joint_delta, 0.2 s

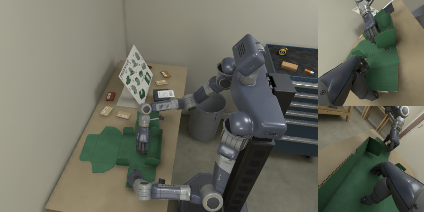R joints 10 40 -41 64 59 -80 -68, 501 -3 16, 1 1 -100, -4 100 1, 81, tips 15 -2 124, 21 94 126, 5 94 124, -13 96 122, -28 96 106. L joints 60 37 -60 71 77 -75 -74, 508 245 16, 9 -17 -98, -45 87 -19, 30, tips 16 -16 107, 16 -78 107, 6 -44 74, -10 -40 66, -21 -39 59. Torso joints 598. Base. Camera 350 957 1241, 6 -73 -68, -99 -10 2

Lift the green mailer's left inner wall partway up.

R497496498485495508494499t500502500i500501500m499501501r500500500l500500500 L491513500552494488564499t500501500i500500500m500500500r500500500l501500500 B500500500
